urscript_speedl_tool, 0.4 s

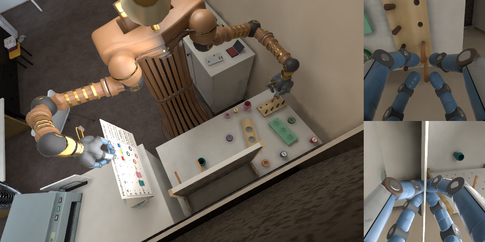R -471 790 209, 19 98 10, 93 -15 -33, 3, tips 0 -11 178, 12 0 178, 0 12 179, -11 0 178. L 485 1222 735, 0 100 0, -89 0 45, 29, tips 0 24 179, 24 0 179, 0 -24 179, -25 0 179. Base. Camera 2141, -15 90 41, 99 17 0

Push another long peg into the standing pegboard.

speedl(in_tool([0.000, -0.001, 0.000, 0.00, 0.00, 0.00]), a=5) # right
rq_move(255) # right
set_thumb([0.000, 0.000, 0.000]) # right
set_index([0.000, 0.000, 0.000]) # right
set_middle([0.000, 0.000, 0.000]) # right
set_ring([0.000, 0.000, 0.000]) # right
speedl(in_tool([0.000, -0.002, 0.017, -0.01, 0.01, 0.00]), a=5) # left
rq_move(217) # left
set_thumb([0.000, 0.000, 0.000]) # left
set_index([0.000, 0.000, 0.000]) # left
set_middle([0.000, 0.000, 0.000]) # left
set_ring([0.000, 0.000, 0.000]) # left
set_base([0.000, 0.000, 0.000])
